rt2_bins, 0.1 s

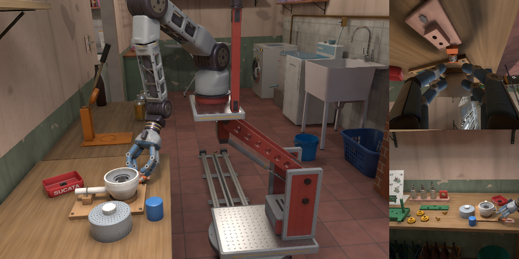R 523 414 60, 31 65 -69, -90 43 0, 29, tips 19 -23 147, 18 23 147, -18 22 146, -18 -22 146. Camera 391 1418 577, -6 -93 -35, -100 8 -3

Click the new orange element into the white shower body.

0 127 122 126 128 125 138 193 128 127 128 128 129 128 128 129 128 128 127 128
